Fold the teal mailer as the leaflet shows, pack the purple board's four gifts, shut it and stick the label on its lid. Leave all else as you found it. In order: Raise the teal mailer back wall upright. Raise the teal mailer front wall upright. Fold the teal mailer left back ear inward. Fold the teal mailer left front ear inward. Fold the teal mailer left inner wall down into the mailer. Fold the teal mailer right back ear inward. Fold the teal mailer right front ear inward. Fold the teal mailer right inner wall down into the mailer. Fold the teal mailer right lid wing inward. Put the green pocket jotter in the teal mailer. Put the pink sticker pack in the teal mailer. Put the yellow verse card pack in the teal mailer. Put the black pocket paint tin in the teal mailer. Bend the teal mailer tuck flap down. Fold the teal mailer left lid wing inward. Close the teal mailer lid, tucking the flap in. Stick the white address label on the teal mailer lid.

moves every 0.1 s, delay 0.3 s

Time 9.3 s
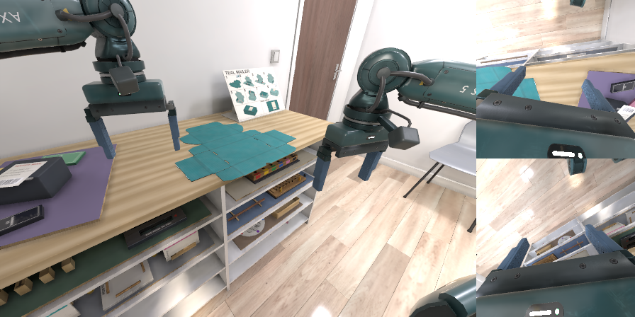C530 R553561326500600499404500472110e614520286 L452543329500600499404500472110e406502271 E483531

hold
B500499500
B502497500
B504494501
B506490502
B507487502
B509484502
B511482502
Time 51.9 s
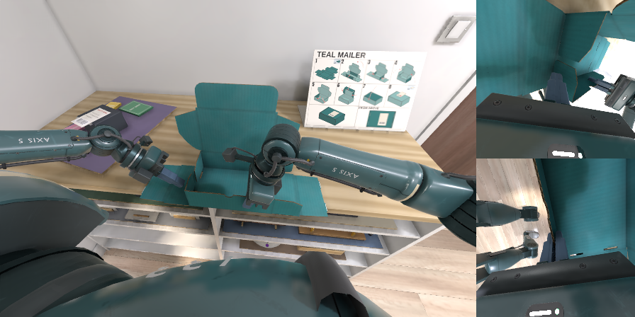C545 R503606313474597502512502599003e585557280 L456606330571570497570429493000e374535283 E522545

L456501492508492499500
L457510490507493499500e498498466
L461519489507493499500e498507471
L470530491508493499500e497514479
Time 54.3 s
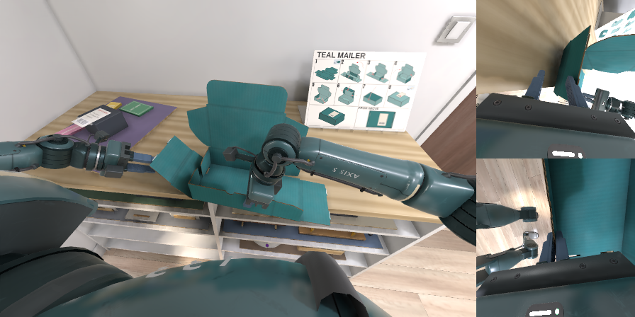C545 R504606313475597503513501599002e585557280 L442598342578553532558419494051e370530267 E522545

L531497499500500504505
L532501498501500506500
L531504498501500507500e506500523
L525506498501500508500
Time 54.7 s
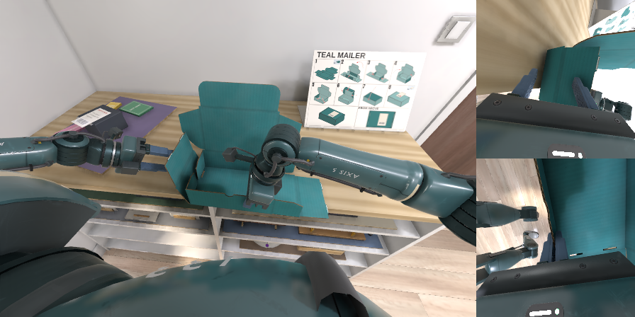C545 R504606313475597502513501599002e585557280 L454595342577555532559420494070e371529272 E522545

L518506499501500508500
L516506499500500508495
L515507499501500511500
L510508501502500516491
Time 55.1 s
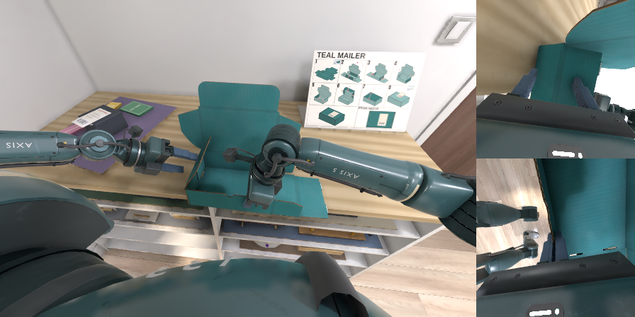C545 R504606313474597502513501599002e585557280 L464597341571562533567427492069e373528279 E522545

L506509503502499518500
L504509504502498518500
L502510503502499519500e512537519
L501511502502499519494
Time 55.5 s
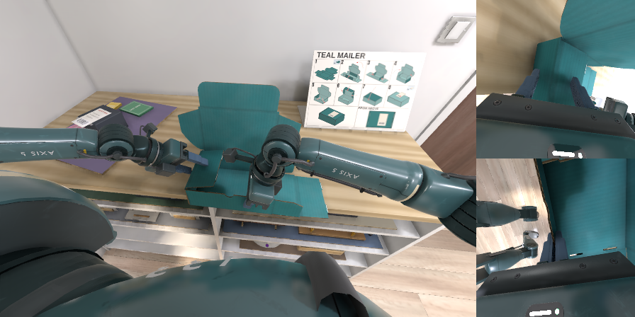C545 R504606313474597502513501599002e585557280 L470600340556575534582443490060e375537287 E522545

L500513502502499519500
L500513503502500519490
L499516502501499519500
L497516501501499517491
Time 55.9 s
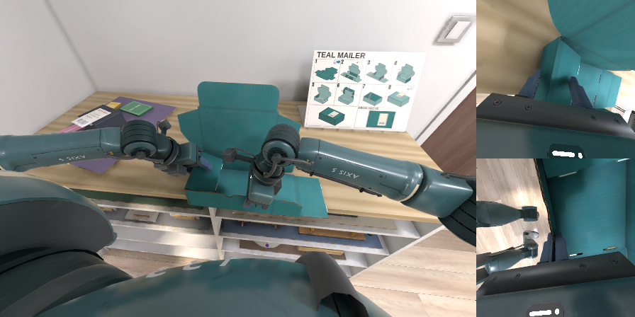C545 R503606313474597502512501599002e585557280 L471604341533586538594468490055e381553296 E522545

L495513501501500518500
L494508501501500520490
R500500500 L491504501502500520487
L492502500502500517490
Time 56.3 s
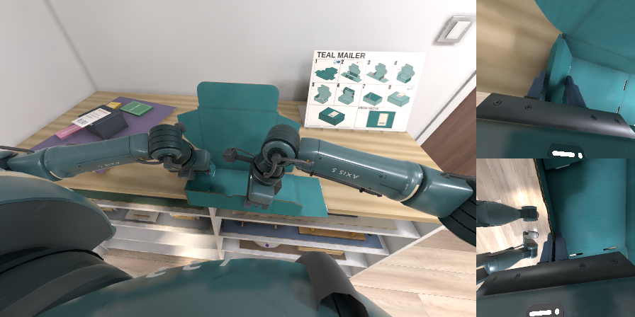C545 R503606313474597502512501599002e585557280 L470609342509591540599494489037e392565303 E522545

L491503500500499514490
L491505500499499511490
L492505500499499506490
L494505500498499500490
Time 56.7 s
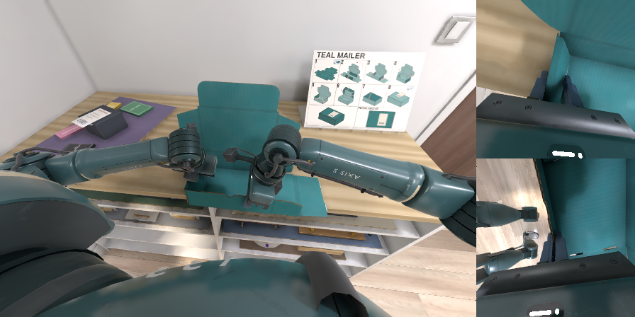C545 R503606313473596502512501599002e585558280 L468609342493590543599513489032e397569307 E522545

L495504501498499496490
L496503500498499494490
L497503500498500492491
L498503501498500490493
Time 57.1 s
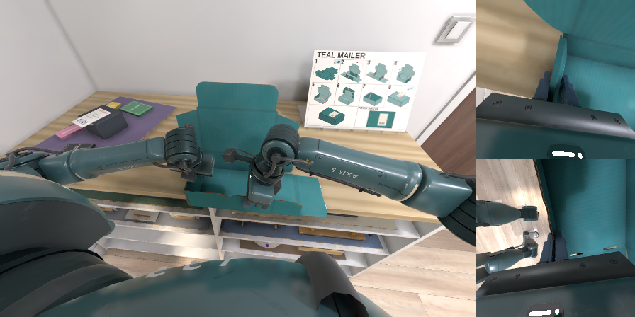C545 R503606313475597502512501599002e585557280 L467610342498591542599508489019e394567305 E522545

L498503501499499495495
L498503500499499502495
L498503500499500504495
hold
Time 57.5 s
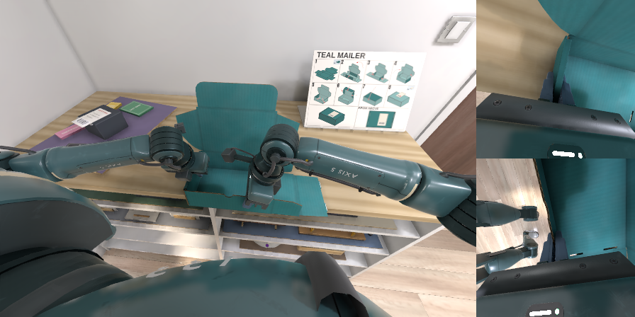C545 R503606313475597502512501599002e584557281 L467610342509591541599496489010e389563301 E522545

hold
L499509500502500500506
L499515500505499501500
L498519500
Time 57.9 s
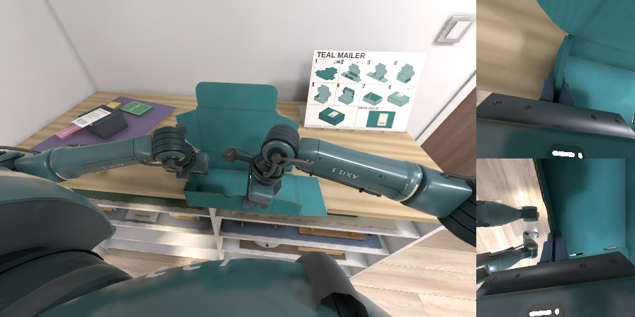C545 R503606313474597502512501599002e585557280 L466610342506591541599499489009e390564302 E522545

L498522500500499501506
L498523500
L498523500
L498522501
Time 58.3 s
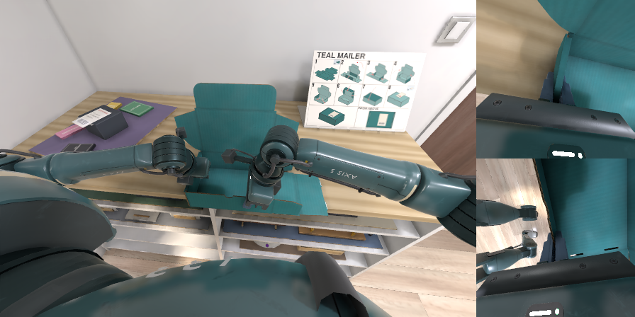C545 R503607313475597502511500599002e585557280 L467613342506589546599499489010e390565301 E522545

L498520502502499501510
L498514502502499501506
L499506504503499501510
L500500504503499501500
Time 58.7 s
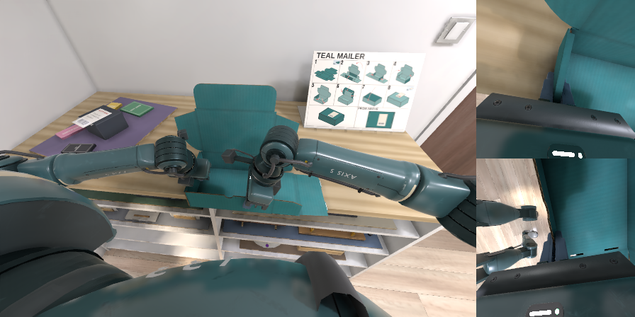C545 R503607313475597502512501599002e584558281 L467615342506591541599499488019e390566302 E522545

L501496503503499500500
L501496502
L501498501
hold
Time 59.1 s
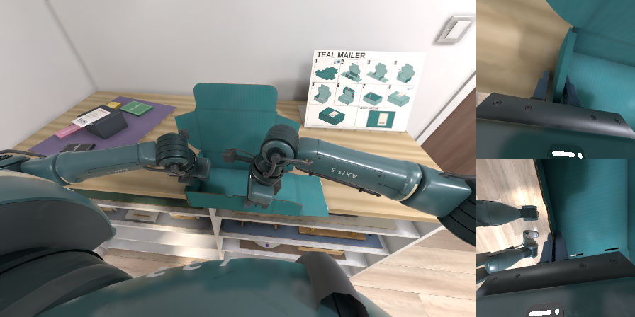C545 R503606313475597501512502599002e585557280 L467613342504591540599500489029e391566302 E522545

hold
hold
hold
hold
hold
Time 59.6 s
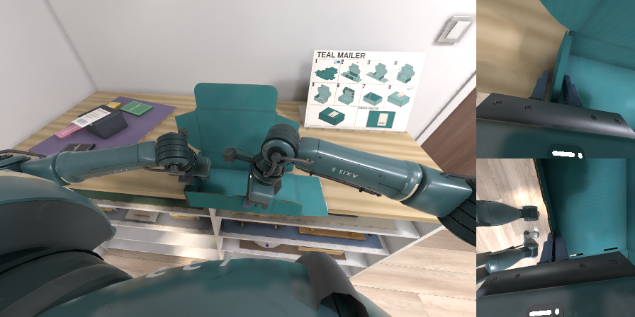C545 R503606313475597501512502599002e585557280 L467613342505591542599500489029e391566302 E522545

L499501501
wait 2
L500501501
hold
R500500500500500501519 L500501501500500500472
L499501501
R501497500 L498501500
R504484499
R509471500499502500488
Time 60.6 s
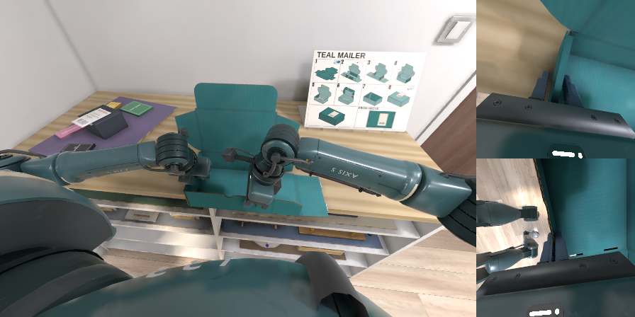C545 R503606313474597502512502599006e585557280 L467613342504591542599500490025e391566302 E522545

R518468502497511504500
R527472505495521508479
R536482511492524509500
R541490519490523509500
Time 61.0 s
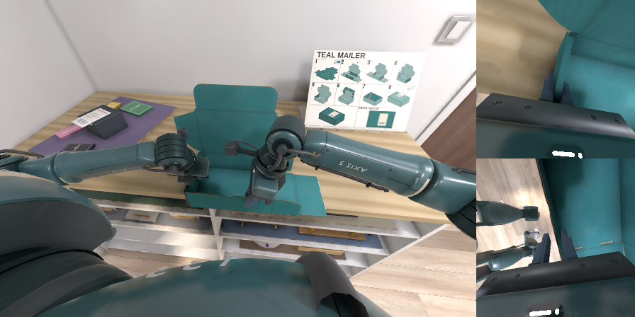C545 R506597313473596502515503599016e589553279 L466613342505591542599500490009e390566302 E522545

R541495525489522509500
R539497528488522509500
R536499532488522509500
R534502536489522509500
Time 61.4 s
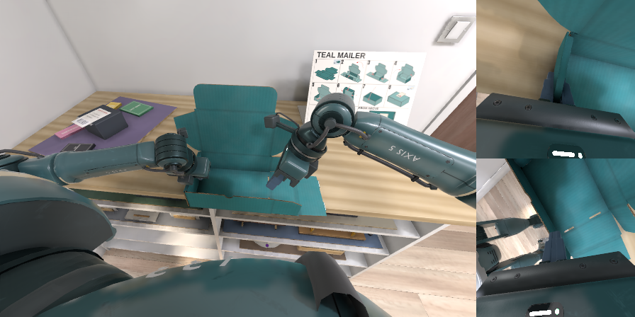C545 R520590318462593502544516589000e599554272 L466613342505591542599500490009e390566302 E522545

R530505538489522509500
R526508540489523509500
R519514541489522509500
R513521540489522509500
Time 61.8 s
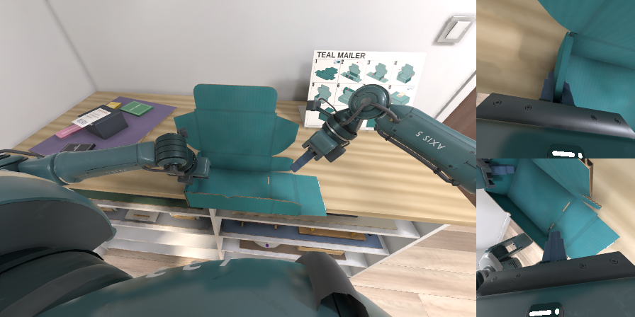C545 R538590334448585501568541561000e602556269 L466613342505591542599500490009e390566302 E522545

R502529535489522508500
R492535528490522508500
R480539515490523508500
R475537502490522508500
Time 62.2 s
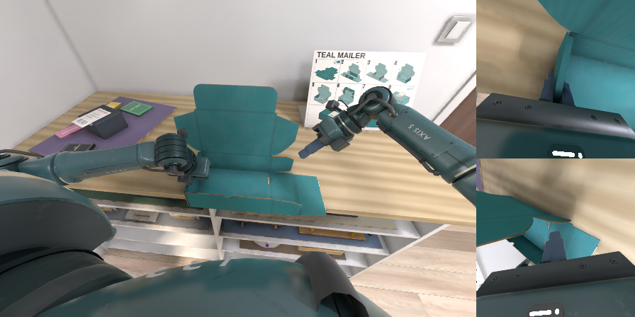C545 R546597351437577505575560528000e592559275 L466613342505591542599500490009e390566302 E522545

R484522487496514505500
R498505477502507502500
R501498474504505500500
R496498474505504500500
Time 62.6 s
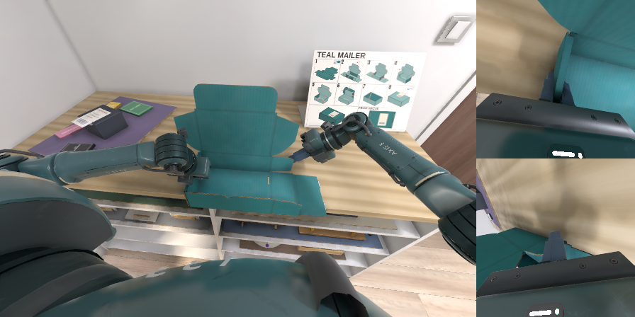C545 R538612356431571515571570494000e591568272 L466613342505591542599500490009e390566302 E522545

R489498476505504500500
R483498478505504500500
R476498483505504500500
R472498488505504500500
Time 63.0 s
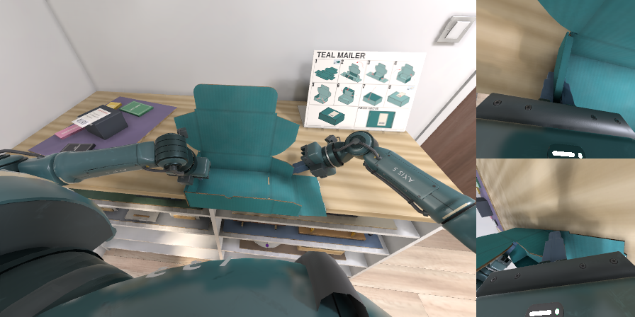C545 R537612346432570524570571492000e601571263 L466613342505591542599500489009e390566302 E522545

R471498495505504500500
R472499502505504500500
R475500508504504500500
R479501512504504500500
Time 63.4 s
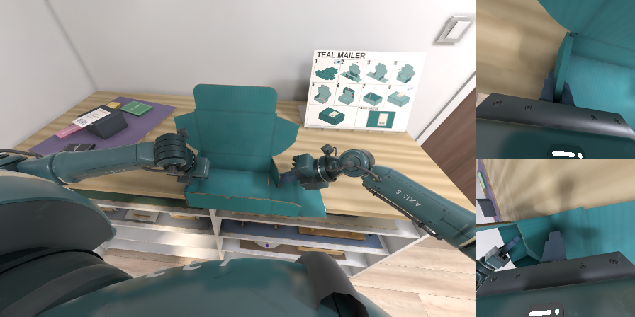C545 R526611338435568535570571493000e604573258 L466613342505591542599500489009e390565302 E522545

R484501515504504499500
R488501516504504499500
R493501513503503500500
R497501509
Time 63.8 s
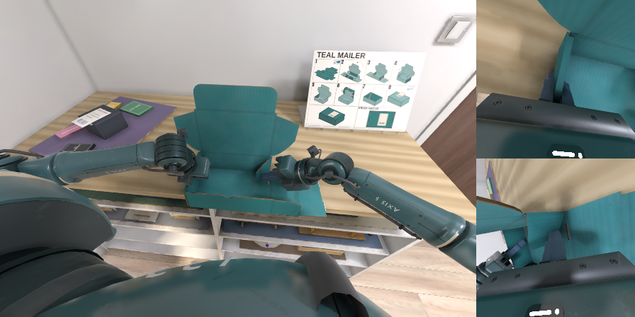C545 R516611342438566543570571493000e599575262 L466613342504591542599500490009e390566302 E522545

R499500505501501500500
R502500500500499500500
R512500485494494500500
R524498473489490501500
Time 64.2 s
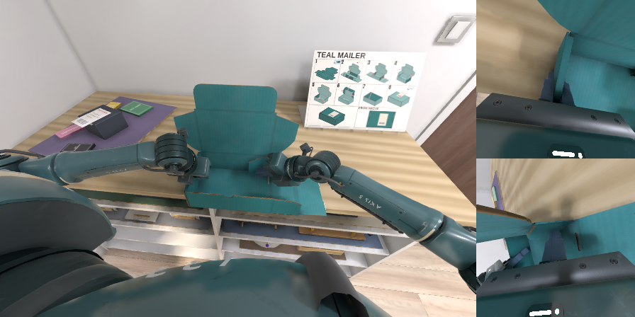C545 R514612347440564548570571493000e596576264 L466613342504591542600500490009e390566302 E522545

R533498477490490501500
R538498486492492501500
R539490486494494501500
R537480481495496500500
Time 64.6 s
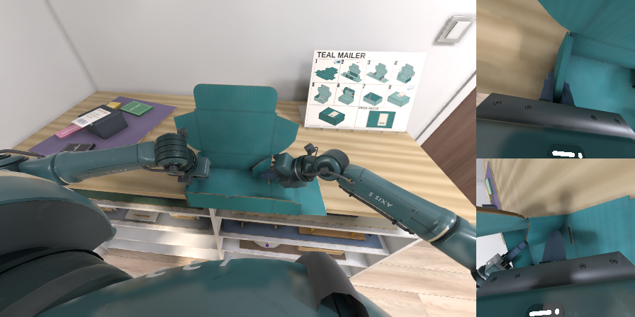C545 R520611340436568535570571493000e602573260 L466613342505591542599500490009e390566302 E522545

R533477472496496500500
R528479465496496501500
R520484459495496501500
R512490455495496500500
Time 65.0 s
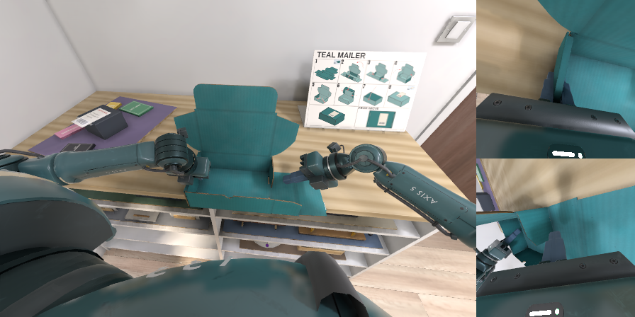C545 R535607334433570525570571493000e609570255 L466613342505591542599500490009e390566302 E522545

R499500454496496500500
R487510459496495501500
R475520475495495501500
R469525495496496501500
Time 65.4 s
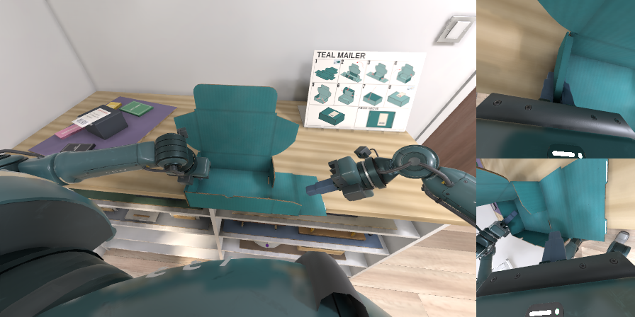C545 R544599316431571517570571492000e619565242 L466613342505591542599500490009e390566302 E522545

R480518517497498500500
R494506532
R495500533
R489499529
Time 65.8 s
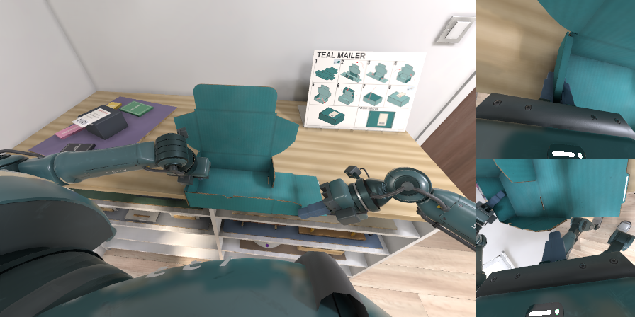C545 R534608306429570508570571493000e616570243 L466613342505591542599500490009e390566302 E522545

R481499523501500500500
R476499517
R474500510
R476500504
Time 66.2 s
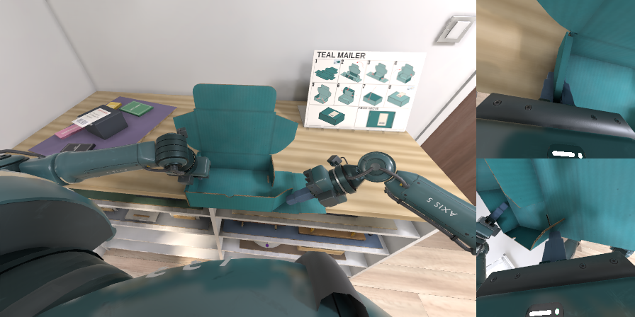C545 R530608320430571507570571492000e608571254 L466613342504591542600500491009e391566302 E522545

R477500498
R477499492
R480500489
R484500487
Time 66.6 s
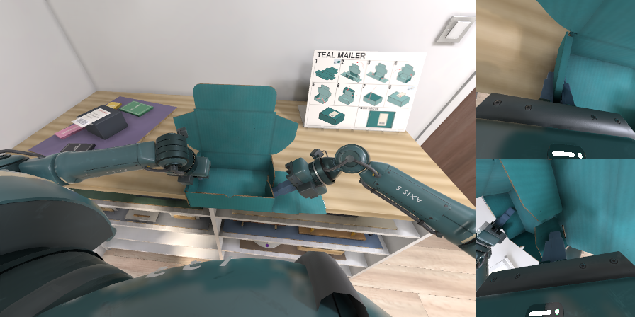C545 R520608323430571507570571493000e603572260 L466613342504591542600500490009e390566302 E522545

R490500488
R494500490
hold
R501501501
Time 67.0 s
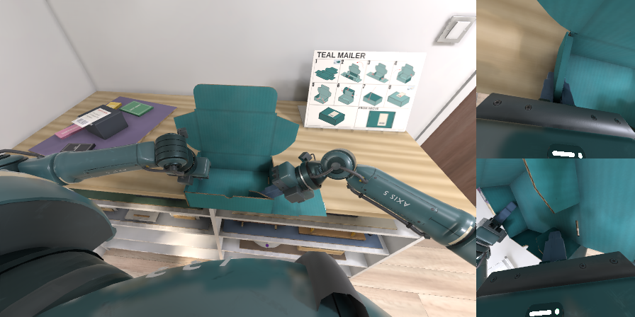C545 R512608319430571508570571493000e602573260 L466613342505591542599500489009e390566302 E522545

R515501513
R529500522
R536500516
R534499504
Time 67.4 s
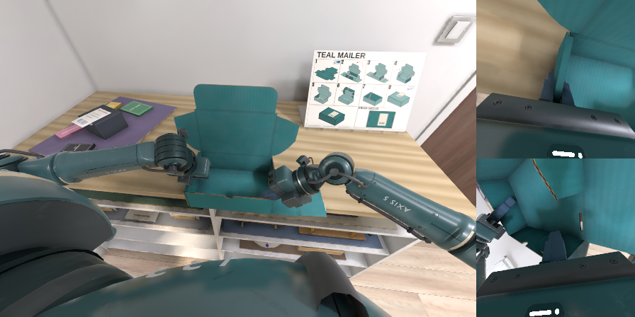C545 R512608318430571507570571493000e603573260 L466613342505591542599500489009e390566302 E522545

R522500499
hold
hold
hold
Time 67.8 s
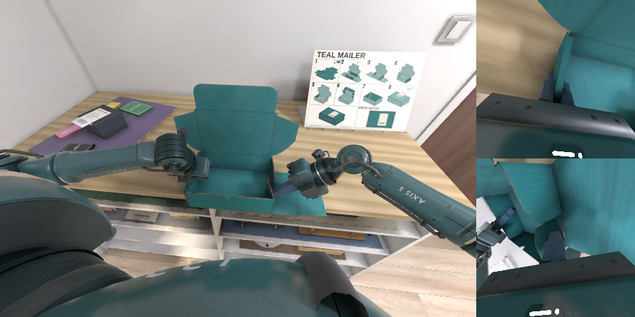C545 R526608323430571508570571493000e607571257 L466613342505591542599500490009e390566302 E522545

hold
hold
R518491497503503500500
R536484494506506499500
